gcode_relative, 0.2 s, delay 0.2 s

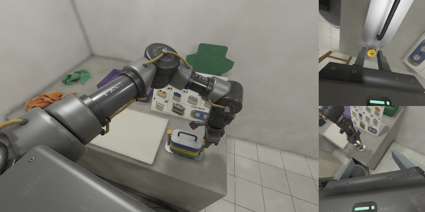R 433 -313 426, 45 55 -71, 77 -63 0, 110. L 498 -28 138, 0 0 -100, 97 23 0, 33. Base. Camera 123 34 710, 62 29 -73, 43 -90 0

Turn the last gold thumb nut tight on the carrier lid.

T2 G91 G1 X0.3 Y-0.3 Z0.0 A0.0 B0.0 C12.1 S32.6
